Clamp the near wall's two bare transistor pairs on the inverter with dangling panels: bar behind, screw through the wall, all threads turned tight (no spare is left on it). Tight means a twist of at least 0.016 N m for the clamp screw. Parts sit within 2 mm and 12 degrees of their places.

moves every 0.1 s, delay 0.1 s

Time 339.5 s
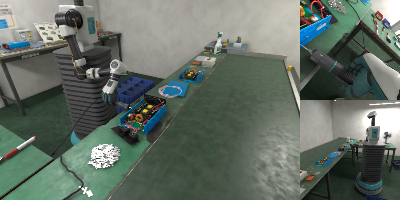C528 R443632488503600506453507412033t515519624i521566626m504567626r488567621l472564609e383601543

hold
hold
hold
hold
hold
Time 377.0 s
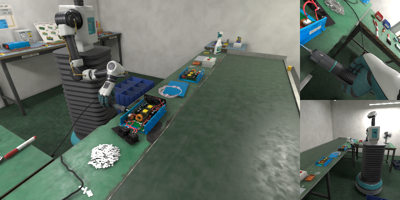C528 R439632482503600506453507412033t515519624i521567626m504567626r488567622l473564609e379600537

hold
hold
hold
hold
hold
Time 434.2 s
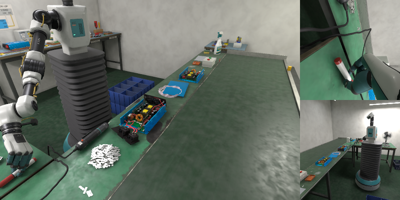C528 R377633361479582446592499462006t516532624i516560626m506544567r490541560l479540554e350571470

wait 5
Rt499504499
R499497503t500502500i500498500
Rt500499500i500501500
Rt501497500i500503500
hold
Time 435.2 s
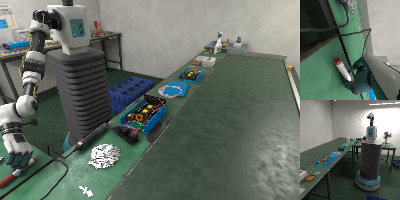C528 R377633361479582447592499462007t516531624i516560627m506544567r490541560l479540554e349571470

hold
Rt500499500i500503500
Rt499495500i499508499m500500502r500500502l500500502
R500496502t499496500i499507499r500500503l500499504
Rm500500502r500500503l500499504
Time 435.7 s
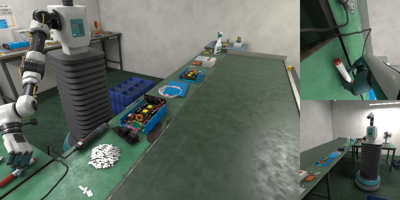C528 R377633361479582447592499462013t516527624i516565626m506544568r490541560l479540555e349571470

R500497502m500500502
Rm500500502r500500502l500500502
R500497502m500500502r500500502
R500496502i500499500m500500502
Rm500500502r500499501
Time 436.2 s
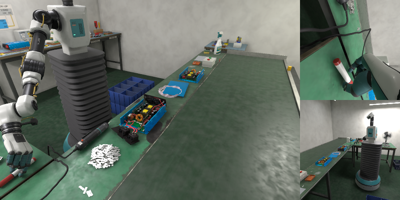C528 R377633361479582447592499462018t515524624i515570625m506544571r490541565l478539560e349571470

Rm500500502r500499501
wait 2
R502495505m500500501
R503492508
R500489509
R496488507
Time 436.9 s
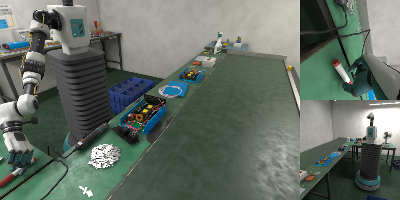C528 R378632362479582447592499462018t515524624i515569625m506544574r490540566l478539560e347573472

R491491506
R489495506
R491497505
R496498504
R499499503
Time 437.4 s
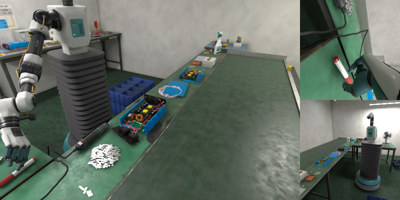C528 R374629365479582446592499462018t515524624i515569625m506544574r490540566l478539560e340576474

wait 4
R500498502
R500499502
R500500501
R500500501
hold
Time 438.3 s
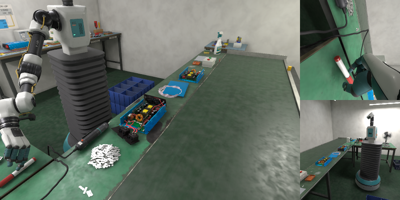C528 R373630365479582447592499462018t515524624i515569625m506544574r490540566l478539560e340577474

R500499502
R499500502
hold
hold
hold
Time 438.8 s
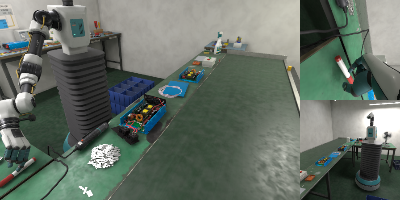C528 R373630365479582447592499462018t515524624i515570625m506544574r490540566l478539560e340577474

hold
R500499501
hold
R500498502
Ri499499500
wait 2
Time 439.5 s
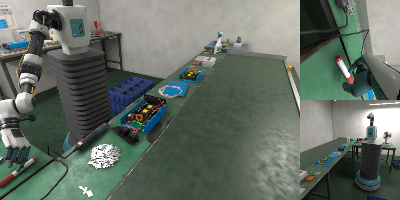C528 R373630365479582447592499462018t515524624i515570625m506544574r490540566l478539560e341576474

Ri500499500
hold
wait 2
R498498502
R497498503
R496498503
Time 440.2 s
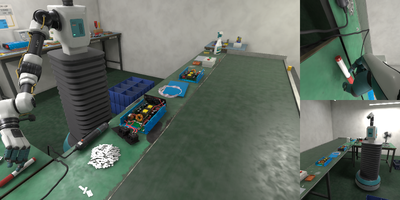C528 R373630365479582447592499462018t515524624i515569626m506544574r490540566l478539560e340577474

R496498503i501499499
R496499503
R496499503
R496499504i501498500
R496499504
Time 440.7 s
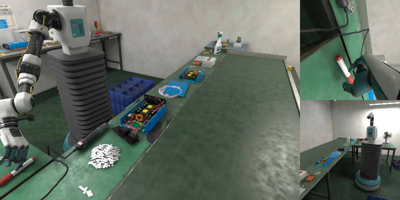C528 R371630366479582446593499462018t515524624i515570625m506544574r490540566l478539560e338577475

R496499503
R496499503i500497500
R496499503
R496499503
R496499503
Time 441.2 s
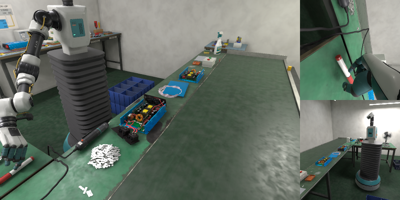C528 R370630367479582446592499462018t515524624i515570625m506544574r490540566l478539560e336578476

R496500503i500497500
R496499503
R496499503
hold
Ri501497500
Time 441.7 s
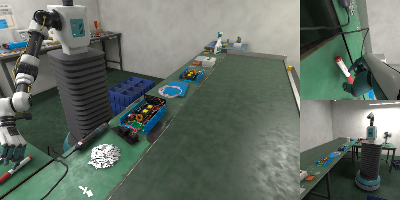C528 R368630367479582446593498462018t515524624i515569626m506544574r490540566l478539560e333578477

hold
hold
hold
Ri501496499
R500499501
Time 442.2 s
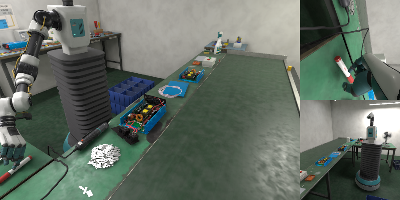C528 R368630367479582446593498462018t515524624i515570626m506544574r490540566l478539560e333578477

R501499501
R502499501
R502498500
R502498500i500499499
R503498501
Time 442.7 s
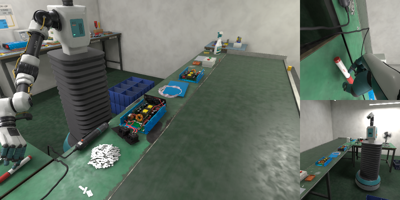C528 R369630367479582447592499462016t515524624i516567625m506544574r490540566l478539560e334578476

R503498501i500501500
R503498500i500502501
hold
Ri500501500
hold
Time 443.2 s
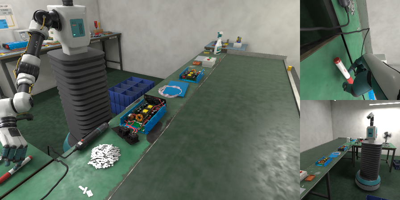C528 R370630366479582447592499462017t515524624i516568625m506544574r490540566l478539560e336578476

Ri499501500
hold
R500496502
R500494501
R496493502
R490494505
R488497507
R492499505
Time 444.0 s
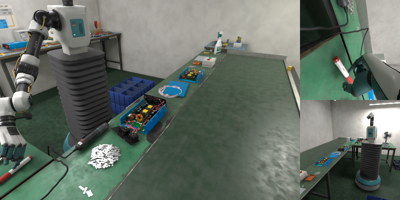C528 R368629367479582447592499462017t515524624i515569625m506544574r490540566l478539560e333578476

hold
hold
hold
hold
hold
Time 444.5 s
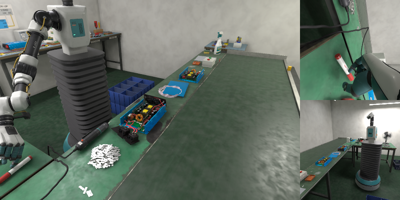C528 R366629368479582447592499462017t515524624i515569625m506544574r490540566l478539560e331578477

hold
R500499501
hold
R500499502
R500500502
R500498502
hold
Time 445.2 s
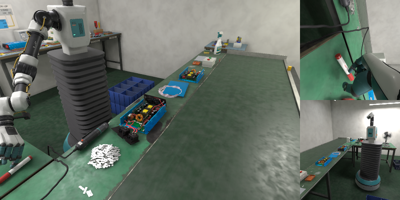C528 R366629368479582446592499462017t515524624i515569625m506544574r490540566l478539560e331578477

hold
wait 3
Ri501501501
R501498501
R502498500
R503499500i500501500
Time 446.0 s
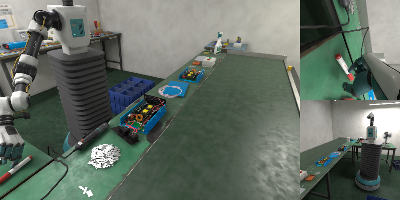C528 R366629368479582446592499462017t515524624i515569626m506544574r490540566l478539560e331578477

R503499500
R502499500
R502499500
R503499500
R503499500i499501500
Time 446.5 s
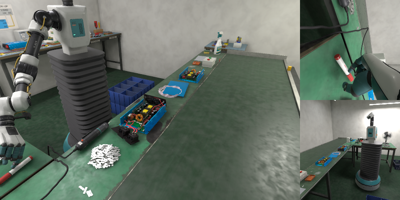C528 R368629367479582446592499462017t515524624i515569626m506544574r490540566l478539560e333578476

R501499501500500501500
R500499501
hold
Ri500499500
hold
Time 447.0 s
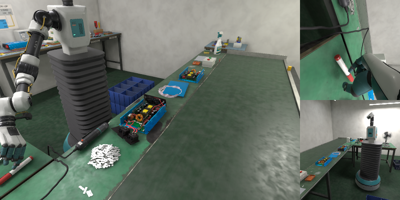C528 R369629367479582446593499462018t515524624i514570626m506544574r490540566l478539560e334578476

hold
R500497501
R499495501
R499492501i501499499
R500487502t500494500i501505499
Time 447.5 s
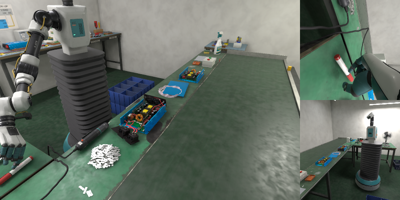C528 R368629367479582447593499462018t515524624i515570626m506544574r490540566l478539560e334578476

R501482503i500506500
R501476507t500490500i500510500
R501469512
R500463520t500490500i500509500
R500460530
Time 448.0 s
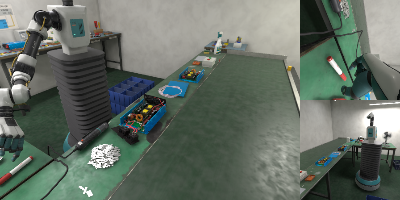C528 R369618370479582446592499462033t515514624i515580625m506544574r490540566l478539560e328578477

R501462539
R502466545
R503474545
R503481541
R502488530
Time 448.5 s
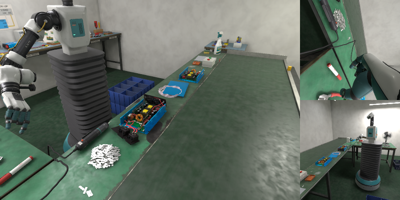C528 R369603389479581446593499462042t515508624i515585625m506544574r490540566l478539560e307574483

R501494515
hold
hold
hold
hold
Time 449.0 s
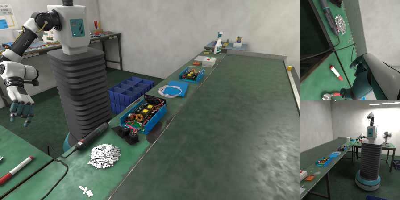C528 R369601395479582447592499462042t515508624i515585625m506544574r490540566l478539560e301571484

hold
R501498500
hold
hold
R500498501
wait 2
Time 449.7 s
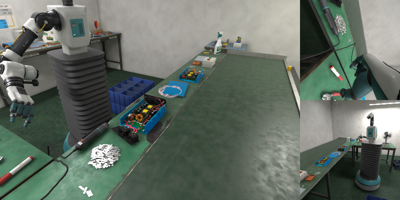C528 R369601394479582447592499462042t515508624i515585625m506544574r490540566l478539560e301571484

hold
hold
hold
hold
hold
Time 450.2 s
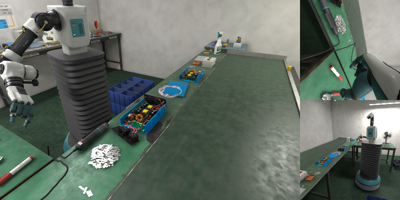C528 R369601394479582447593499462042t515508624i515585625m506544574r490540566l478539560e301571484

hold
hold
hold
hold
hold
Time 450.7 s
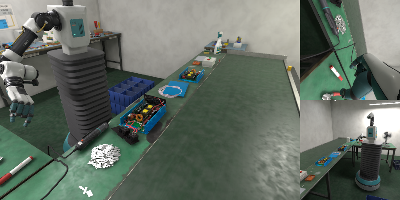C528 R369601394479582447593499462042t515508624i515585625m506544574r490540566l478539560e301571484

done
